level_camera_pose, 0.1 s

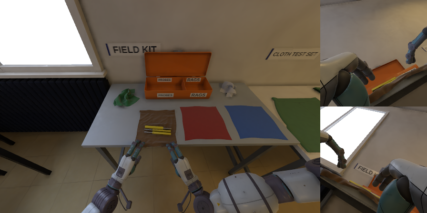R 63 641 269, -38 43 82, -20 -90 39, 86, tips 21 5 153, 30 111 155, 6 112 154. L -113 633 277, 39 42 82, -18 91 -38, 85, tips 21 -5 153, 30 -110 155, 5 -110 154. Base. Head 0 45. Camera 1448, 0 71 71, 100 0 0
R516660317462543582480410539086t500500500i500500500m500500500 L472658319539542582482591462085t500500500i500500500m500500500 B500500500 E500500

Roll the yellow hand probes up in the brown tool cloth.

R516660318462543582480410539084t500501500i500499500 L472658320539542582482591462085t500499500
